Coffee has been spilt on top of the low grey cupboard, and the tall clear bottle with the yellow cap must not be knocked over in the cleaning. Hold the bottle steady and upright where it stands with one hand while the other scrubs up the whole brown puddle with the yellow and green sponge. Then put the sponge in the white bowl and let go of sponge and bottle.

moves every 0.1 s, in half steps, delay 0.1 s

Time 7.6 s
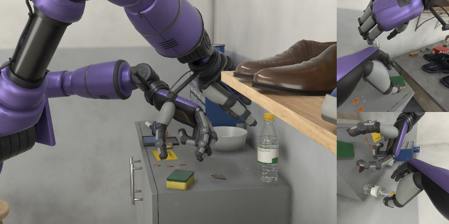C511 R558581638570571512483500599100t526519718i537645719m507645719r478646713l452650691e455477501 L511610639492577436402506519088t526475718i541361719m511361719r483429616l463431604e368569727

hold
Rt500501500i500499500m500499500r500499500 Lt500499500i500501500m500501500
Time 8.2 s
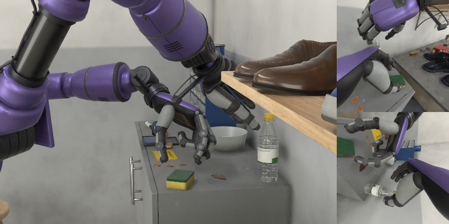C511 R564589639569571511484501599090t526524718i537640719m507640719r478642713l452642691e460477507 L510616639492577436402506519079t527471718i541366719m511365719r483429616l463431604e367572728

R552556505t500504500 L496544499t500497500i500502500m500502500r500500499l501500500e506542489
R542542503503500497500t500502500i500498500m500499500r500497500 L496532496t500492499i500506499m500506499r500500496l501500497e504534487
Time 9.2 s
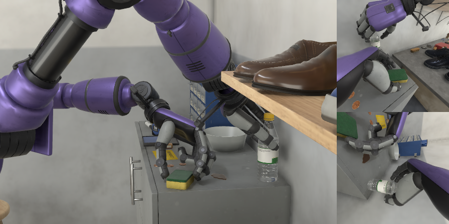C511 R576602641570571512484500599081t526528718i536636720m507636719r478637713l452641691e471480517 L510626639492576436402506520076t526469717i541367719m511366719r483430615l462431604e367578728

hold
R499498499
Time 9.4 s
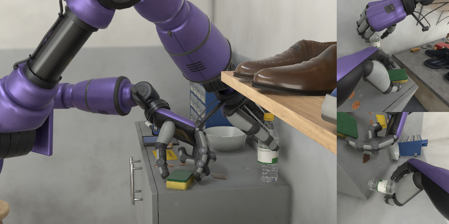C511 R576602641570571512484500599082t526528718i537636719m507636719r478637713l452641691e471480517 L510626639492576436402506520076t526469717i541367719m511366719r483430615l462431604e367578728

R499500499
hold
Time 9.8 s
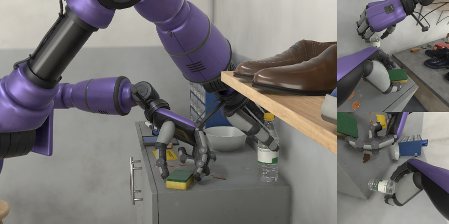C511 R576602641570571512484500599082t526528718i536636719m507636719r478637713l452641691e471480517 L510626639492577436402506520076t526469717i541367719m511366719r483430615l462431604e367578728

Rt500506500i500495500m500495500r500495500l500497500 Lt500495500i500505500m500505500
Rt500513500i500488500m500488500r500488500l500490500 Lt500488500i500512500m500512500
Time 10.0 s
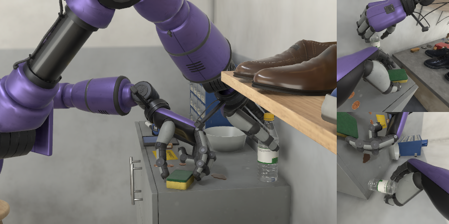C511 R576602641570571512484500599077t526530718i536634719m507633719r478635713l452639691e471480517 L510626639492577436402506520072t526467717i541369719m511369719r483430615l462431604e367578728

Ri500488500m500488500r500488500l500490500 Li500512500m500512500
Rt500511500i500488500m500488500r500488500l500490500 Lt500490500i500512500m500512500
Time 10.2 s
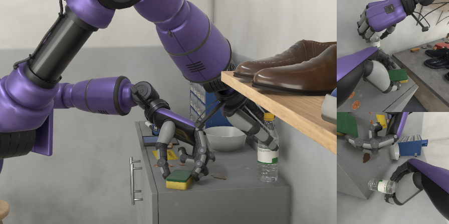C511 R576602641570571512484500599062t526538718i536626720m507626719r478627713l452632691e471480517 L510626639492577436402506520058t527461717i541377719m511375720r483430615l462431604e367578728

Rt500501499i500499500m500501500r500495500l500493500 Lt500491500i500505500m500506499
Rt500507498i500497499m500501499 Lt500497500i500505500m500506499
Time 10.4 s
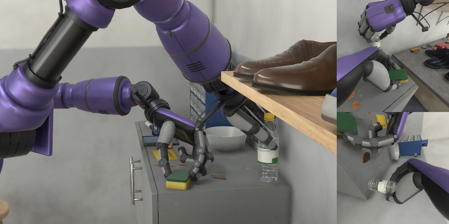C511 R576602641570571512484500599059t527539718i537625720m507624719r478622713l452627691e471480517 L510626639492577436402506520050t527457718i541382720m511379720r483430615l462431604e367578728

Rt501515496i500494498m500500498 Lt500498499
Rt501517497i500491498m500497499 Lt500490498i499507499m500508498r500499496l501500497
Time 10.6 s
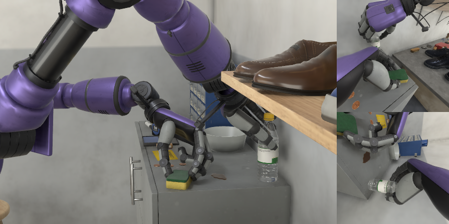C511 R576602641570571512484500599057t526542717i537625719m507625719r478622713l452626691e471480517 L510626639492577436402506520051t527458718i541383720m511380720r483430615l462431604e367578728

Rt501517497i500488498m500494499r500499500 Lt501481496i499510498m500511497r500500495l501499495
Rr500498500l500498500 Lt501479495i499510497m500511496r500500495
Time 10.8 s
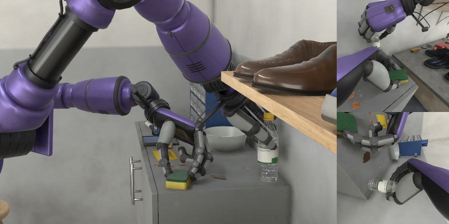C511 R576602641570571512484500599055t526544717i537625719m507625719r478622713l452625691e471480517 L510626639492577436402506520042t527453717i541387719m511383719r483429612l463431601e367578728

Rt501516497i499487498m500493499r500497500l500497500 Lt501482496i499509498m500511497r500500495l501499496
Rl500497500 Lt500488498m500508498r500499495l501499496
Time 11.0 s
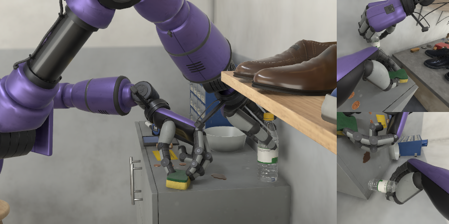C511 R576602641570571512484500599054t526543717i537624719m507624719r478620713l452624691e471480517 L510626639492577436402506520031t528446715i541391718m511387718r483429610l463430599e367578728

Rr500498500 Lt499493499i500503500r500499495l501499496
Lt499496499m499505499r500499495l500499496
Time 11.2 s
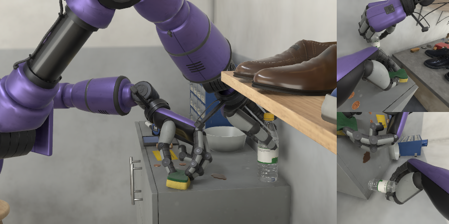C511 R576602641570571512484500599054t527543717i536624720m507623719r478619713l452622691e471480517 L510626639492577436402506520029t528445716i541392718m511388718r483429606l463429595e367578728

Lt499498500m500505500r499499495l500499496
Lt498499500i500501500m500504500r499499495l500499496
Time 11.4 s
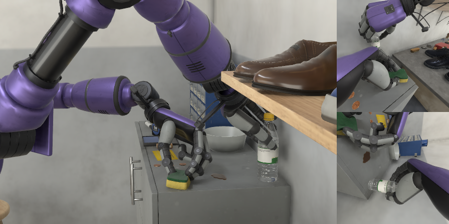C511 R576602641570571512484500599054t527543717i536624720m507623719r478618713l452622691e471480517 L510626639492577436402506520031t528447716i541392718m511388719r483428603l462429594e367578728

Lt498500500m500503499r499499496l500499496
R497496500 Lt499499500m500503499r500498499l500500499
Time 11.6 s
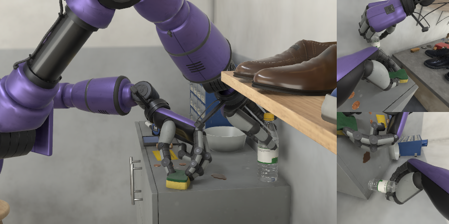C511 R576602641570571512484500599054t527543717i536624720m507623719r478618713l452622691e471480517 L510626639492577436402506520035t528450717i541391719m511387719r482428600l462428591e367578728

Lt499499500i500501500r500499502l501501502
Lm500503500r500500505l501502505
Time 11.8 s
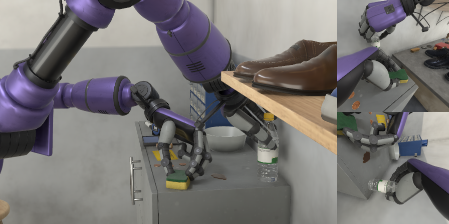C511 R576602641570571512484500599054t526543717i536624720m507623719r478618713l452622691e471480517 L510626639492577436402506520038t527453718i541391719m512387719r483427602l462429592e367578728

Lt499497500i500500501r500501506l501502506
Lt499497499r500501506l501501505
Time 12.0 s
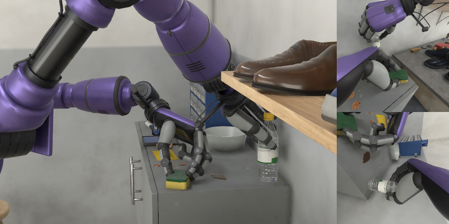C511 R576602641570571511484500599054t526543717i536624720m507623719r478618713l452622691e471480518 L510626639492576436402506520039t527454718i541390719m512386720r483428605l462430595e367578728

Li500501500r500501505l501501504
L499494499i500502499r500501504l501501503
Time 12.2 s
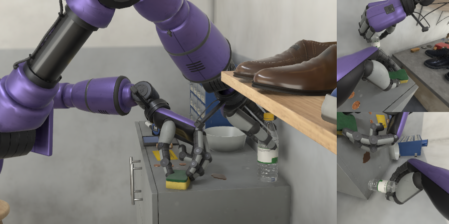C511 R576602641570571511484500599054t526543717i536624720m507623719r478618713l452622691e471480517 L510626639492576436402506520041t527454718i541389720m512386720r483428608l463430598e367578728

L500476500500498500500r500501503l501501503
L503456503500494500500t500496500r500500503
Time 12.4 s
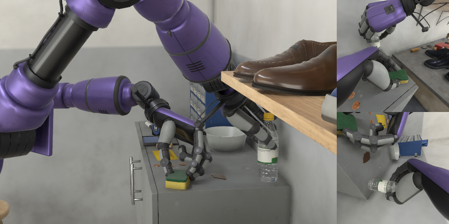C511 R576602641570571511484500599054t526543717i536624720m507623719r478618713l452622691e471480517 L511625639492576436402506519041t526455718i542390719m511386720r483429611l463431600e367578728

L508450509501482499500l500500502
L514458514501470499500r500500502e484448527
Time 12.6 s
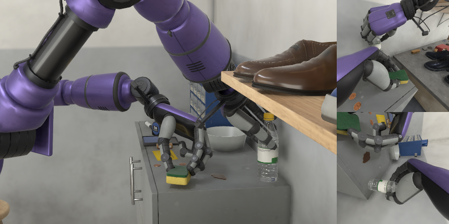C511 R576602641570571511484500599054t526543717i536624720m507623719r478618713l452622691e471480517 L512619640496576436401506513041t527456718i542390719m511387720r483429612l463431601e366573730

L518472519501464499500l500500501
L522480520500464500500
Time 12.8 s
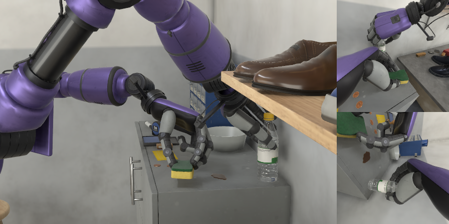C511 R576602641570571511484500599054t527543717i536624720m507623719r478618713l452622691e471480517 L516616643507576436400506496041t527456719i542390719m511387720r483429613l462431602e363564733

L525488520500464500500l501500501e496454499
L529496522503464500500e503468489
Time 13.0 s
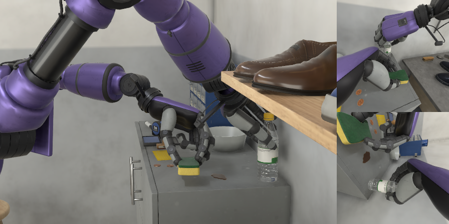C511 R576602641570571511484500599054t527543717i536624720m507623719r478618713l452622691e471480517 L519615645516576437402506483041t527456719i542390719m511387720r483429613l463432602e362556734

L532502522503466500500r500500501e509478480
L531510520503466500500e512480475
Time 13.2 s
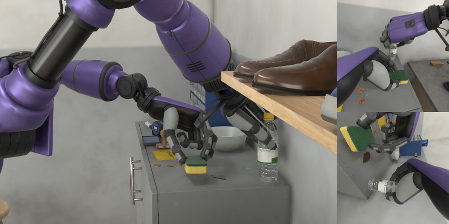C511 R576602641570571511484500599054t527543717i536624720m507623719r478618713l452622691e471481517 L523616647521576438404506473041t527456719i542390719m511387720r483429614l463431603e362551732

L531512520504466499500e517494472
L528514517504466499500e520510472
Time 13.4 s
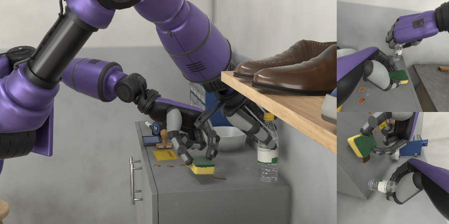C511 R576602641570571511484500599054t527543717i536624720m507623719r478618713l452622691e471481517 L528617651531576443409506459041t527455719i542390719m511387720r483429614l463431603e363548730

L524516513503470500500e519530479
L518512510501476499500e516542487
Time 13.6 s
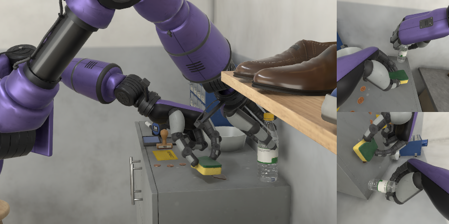C511 R576602641570571512484500599054t527543717i536624720m507623719r478618713l452622691e471480517 L530619652536576445413506451041t527455719i542390719m511387720r483429614l463431603e364548728

L508510506503486500500e513544493
Le509528494
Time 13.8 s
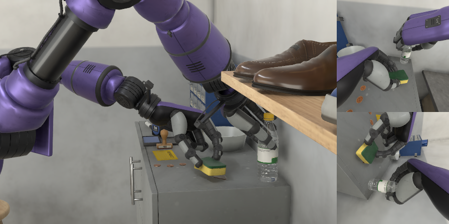C511 R576602641570571512484500599054t527543717i536624720m507623719r478618713l452622691e471480517 L532620653539576448416506446041t527455719i542391719m511387720r483429614l463431603e365551727

L499500499
hold
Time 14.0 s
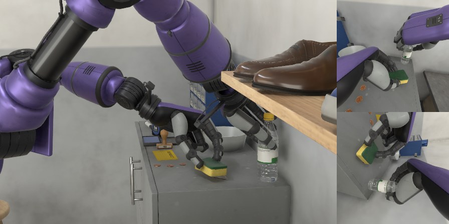C511 R576602641570571512484500599054t527543717i536624720m507623719r478618713l452622691e471480518 L532620653539576448416506446041t527455719i542391719m511386720r483429614l463431603e366551727

hold
hold
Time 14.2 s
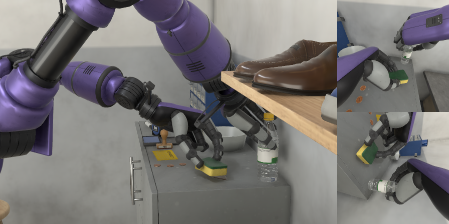C511 R576602641570571512484500599054t527543717i536624720m507623719r478618713l452622691e471480518 L532620653539577449416506446041t527455719i542391719m511386720r483429614l463431603e366551726

hold
L497500500
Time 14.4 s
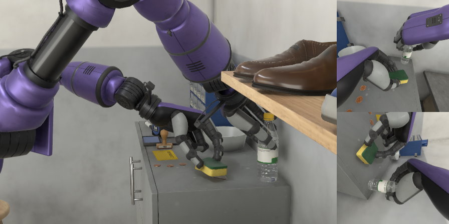C511 R576602641570571512484500599054t527543717i536624720m507623719r478618713l452622691e471480518 L532620653539577449416506446040t527455719i542391719m511386720r483429614l463431603e366551727

hold
hold
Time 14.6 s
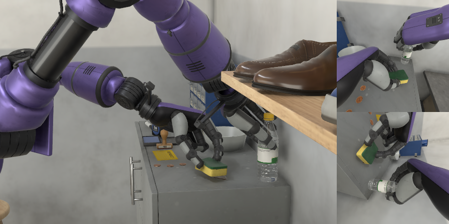C511 R576602641570571512484500599054t527543717i536624720m507623719r478618713l452622691e471480518 L532620654539577449416506446040t527455719i542391719m511386720r483429614l463431603e366551727

hold
L497516497e506550506
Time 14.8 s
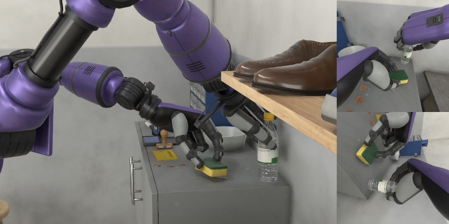C511 R576602641570571512484500599054t527543717i536624720m507623719r478618713l452622691e471480518 L532620654539577449416506446040t527455719i542391719m511386720r483429614l463431603e366551727

L496532499e506574511
R499496499 L496538499e507578510
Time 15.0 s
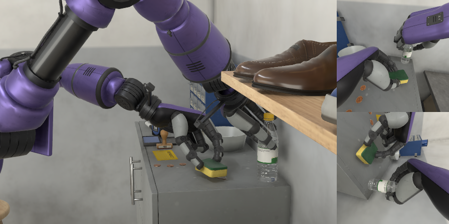C511 R576602641570571512484500599054t526543717i536624720m507623719r478618713l452622691e471480517 L532624654538577449416506446040t527455719i542391719m511386720r483429614l463431603e366557728

L500524497e501564507
L508512503499500499500e509562497
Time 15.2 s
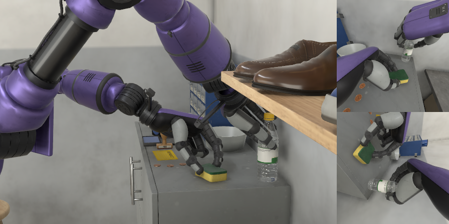C511 R576602641570571512484500599054t527543717i536624720m507623719r478618713l452622691e471481517 L532626654539577449416507446041t527455719i542391719m511387720r483429614l463431603e366562729

L521504510e513564487
L531506517e516564479
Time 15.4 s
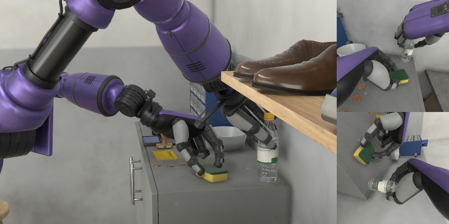C511 R576602641570571512484500599054t527543717i536624720m507623719r478618713l452622691e471481517 L534627655539577449416507446040t528456719i542391719m511387720r483429614l463431603e367567728

L538504522e519550471
L535502522
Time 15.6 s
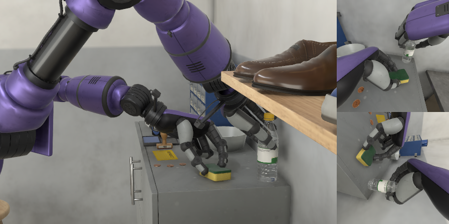C511 R576602641570571512484500599054t527543717i536624720m507623719r478618713l452622691e471481517 L539627657537577448415505447040t528456719i542391719m511387720r483429614l463431603e369570725

L527500516
L506500500
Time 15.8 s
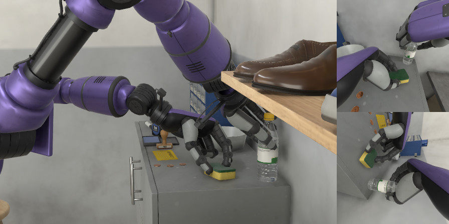C511 R576602641570571512484500599054t527543717i536624720m507623719r478618713l452622691e471481517 L541627659537577448415505448040t528456719i542391719m511387720r483429614l463431603e370571723

L485502484
L469502471
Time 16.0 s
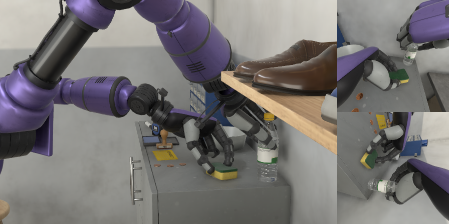C511 R576602641570571512484500599054t527543717i536624720m507623719r478618713l452622691e471481517 L540627658538576448416506447041t528455719i542391719m511386720r483429614l463431603e369571724

L462502464e493504513
L464502463
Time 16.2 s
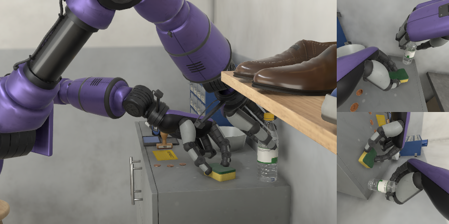C511 R576602641570571512484500599054t527543717i536624720m507623719r478618713l452622691e471481517 L537627655540576449417508445041t528455719i542390719m511386720r483429614l463431603e368571727

L472502469
L492504486
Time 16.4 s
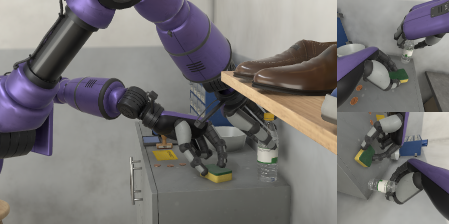C511 R576602641570571512484500599054t527543717i536624720m507623719r478618713l452622691e471481517 L534627652541576449417508445041t528455719i542390719m511386720r483429614l463431603e367570728

L511502503
L524502513
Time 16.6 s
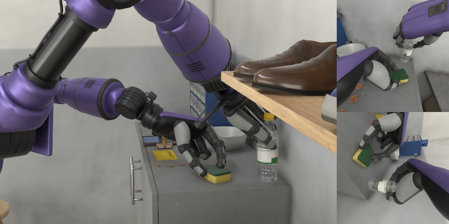C511 R576602641570571512484500599054t527543717i536624720m507623719r478618713l452622691e471480517 L536627653539576449416507446040t528455719i542391719m511387720r483429614l463431603e368571727

L531502517
L529500519e516516470
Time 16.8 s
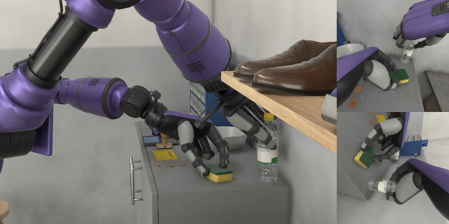C511 R576602641570571512484500599054t527543717i536624720m507623719r478618713l452622691e471480517 L539627654538577448415506447040t528456719i542391719m511387720r483429614l463431603e369571724

L521500516e512512478
L501500504
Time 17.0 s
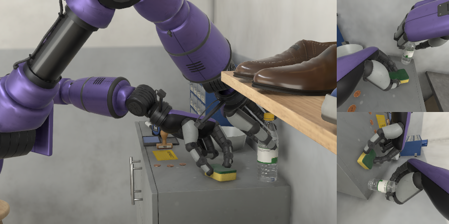C511 R576602641570571512484500599054t527543717i536624720m507623719r478618713l452622691e471480517 L541627656537577448415505447040t528456719i542391719m511387720r483429614l463431603e370571722

L483500494
L468500487
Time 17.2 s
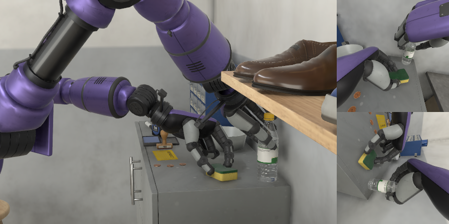C511 R576602641570571512484500599054t527543717i536624720m507623719r478618713l452622691e471480517 L540627656539576448416506447041t528455719i542390719m511386720r483429614l463431603e370571724

L461502483
Rt500516497i500487497m500494498 L462502481
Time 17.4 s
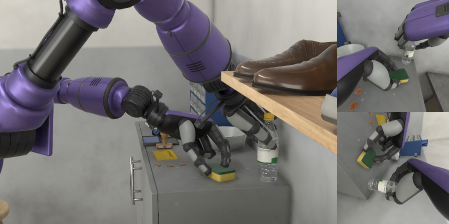C511 R576602641570571512484500599054t527543717i536624720m507623719r478618713l452622691e471480517 L536627655541576449417508445041t528455719i542390719m511386720r483429614l463431603e368570727

L470500487
L484486504e497496506
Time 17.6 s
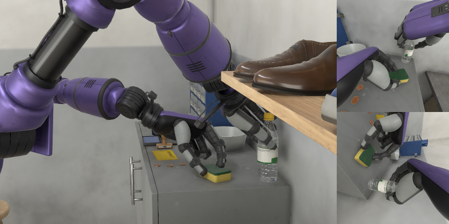C511 R576602641570571512484500599054t527543717i537623719m507622719r478618713l452622691e471480517 L533626653541576449417508445041t528455719i542390719m511386720r483429614l463431603e367571729

L500466528501504504500e497484503
L511444554513504502500e499470499
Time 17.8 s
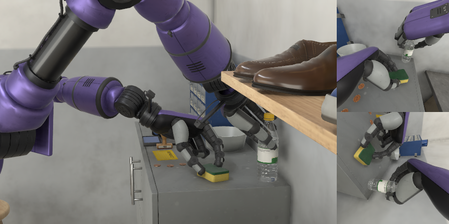C511 R576602641570571512484500599054t527542717i537623719m507622719r478618713l452622691e471480517 L534623658540577450416508446041t527455719i542391719m511386720r483429614l463431603e366568730

L515430569523504497500e501460496
L519428577528504495500e500460494
